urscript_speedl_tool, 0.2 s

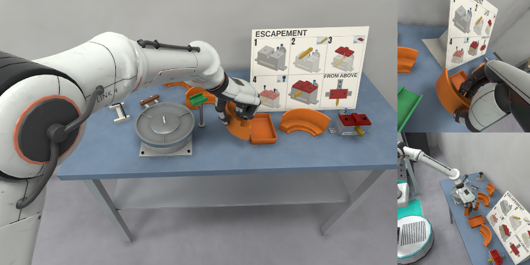R 105 579 584, 0 100 0, 90 0 44, 27, tips 21 43 176, 33 92 178, 9 91 178, -15 60 80, -31 59 73. Base. Camera 1538, -1 74 67, 100 1 0

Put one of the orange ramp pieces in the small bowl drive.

speedl(in_tool([0.000, 0.005, -0.132, 0.00, 0.00, 0.00]), a=5)
rq_move(232)
set_thumb([0.000, 0.000, 0.000])
set_index([0.000, 0.000, 0.000])
set_middle([0.000, 0.000, 0.000])
set_ring([0.000, 0.000, 0.000])
set_little([0.000, 0.000, 0.000])
set_base([0.000, 0.000, 0.00])
